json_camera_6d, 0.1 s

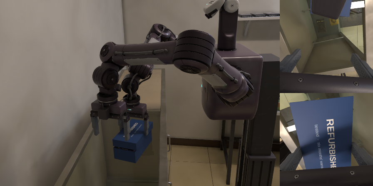R -26 158 1061, 5 94 35, -92 -9 38, 102. L -100 144 881, 5 94 35, 92 9 -38, 110. Base. Camera 605, -5 -94 -35
{"right": {"position": [-0.026, 0.158, 1.061], "rotation": [-0.383, 0.342, -0.858, -0.922, -0.090, 0.376], "gripper": 0.102}, "left": {"position": [-0.100, 0.144, 0.881], "rotation": [0.385, -0.338, 0.859, 0.922, 0.090, -0.377], "gripper": 0.110}, "base": [0.000, 0.000, 0.000]}

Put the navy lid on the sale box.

{"right": {"position": [-0.027, 0.160, 1.061], "rotation": [-0.385, 0.341, -0.857, -0.921, -0.091, 0.378], "gripper": 0.100}, "left": {"position": [-0.100, 0.144, 0.881], "rotation": [0.385, -0.338, 0.859, 0.922, 0.090, -0.377], "gripper": 0.110}, "base": [0.000, 0.000, 0.000]}
